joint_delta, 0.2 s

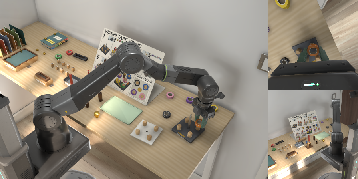R joints 41 63 44 0 73 -15, 541 -504 67, 0 0 -100, -43 -90 0, 40. Torso joints 426. Base. Camera -434 -840 1126, 60 45 -66, 61 -79 1

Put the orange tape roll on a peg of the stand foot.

R499498504500498501496
